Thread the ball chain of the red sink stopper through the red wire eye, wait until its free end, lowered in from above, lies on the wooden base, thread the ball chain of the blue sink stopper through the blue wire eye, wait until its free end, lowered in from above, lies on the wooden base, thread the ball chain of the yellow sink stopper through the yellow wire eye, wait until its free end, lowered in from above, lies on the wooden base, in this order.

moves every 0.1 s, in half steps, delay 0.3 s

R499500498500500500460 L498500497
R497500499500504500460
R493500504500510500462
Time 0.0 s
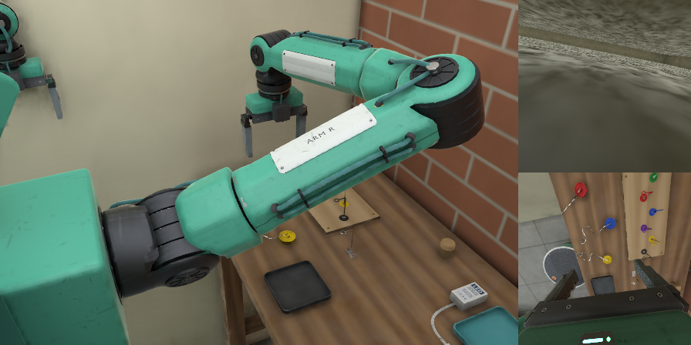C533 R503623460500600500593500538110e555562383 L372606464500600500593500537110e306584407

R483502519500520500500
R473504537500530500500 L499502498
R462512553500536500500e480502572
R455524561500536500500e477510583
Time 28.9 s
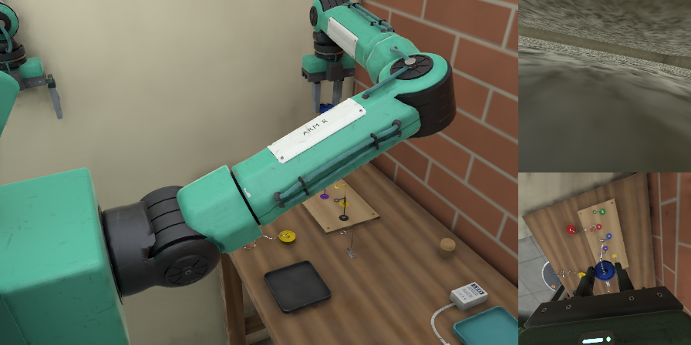C533 R534614489500600500596500527038e553566398 L372606464500600500593500537110e306584407

R457510486500526500500
R443524482500530500500
R433540481502530499500e493490504
R428560480500530500500e493494509
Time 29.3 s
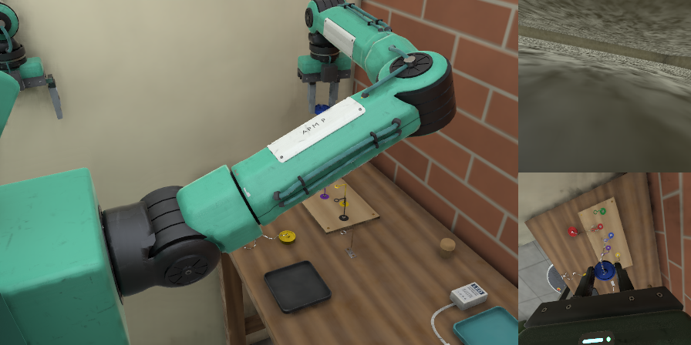C533 R530614489500600500598500518038e553566398 L372606464500600500593500537110e306584407

R428572480500530500500
R436580482501530502500
R446582483501530502500
R464580486501530502500
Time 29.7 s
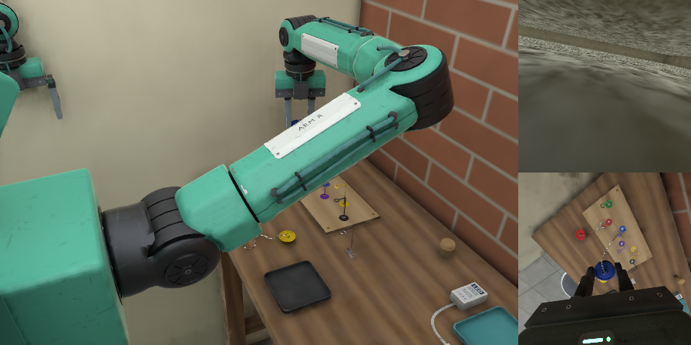C533 R516624485501600500600499495038e552564399 L372606464500600500593500537110e306584407

R479580492500532500500e497518523
R491580496500530500500e500518519
R496582498500530500500e499522522
R499580498503530501500
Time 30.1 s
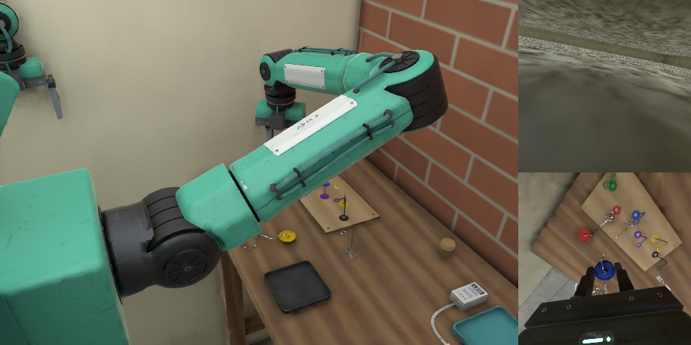C533 R507642483500600500596500473038e551567403 L372606464500600500593500537110e306584407

R500578496502530499500
R500572496502530499500
R499562498500530500500
R499546498501528502500
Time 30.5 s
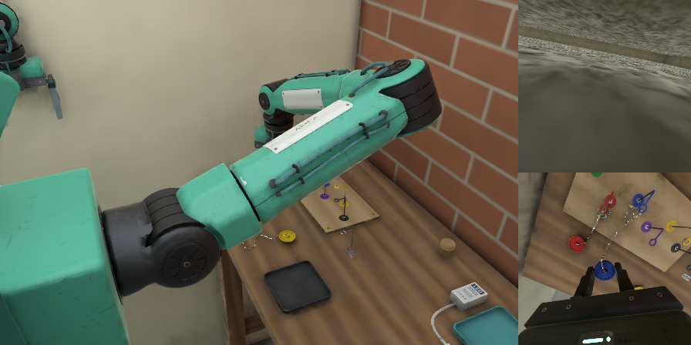C533 R506659483500600500588500452038e551571408 L372606464500600500593500537110e306584407

R499530498502524499500e498506508
R499518498502516499500
R499514498500508500500
R501512497
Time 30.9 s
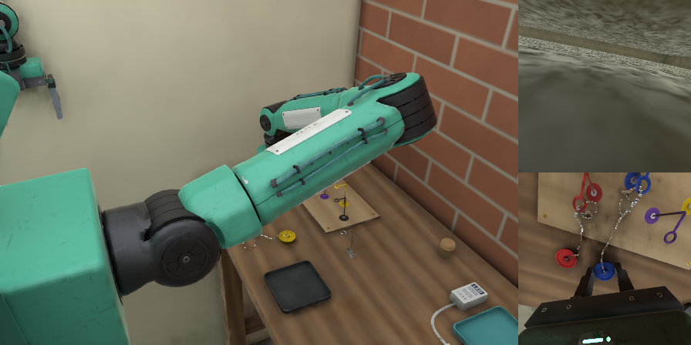C533 R506671483500600500576500435038e552578411 L372606464500600500593500537110e306584407

R501508497
hold
R498500497
hold
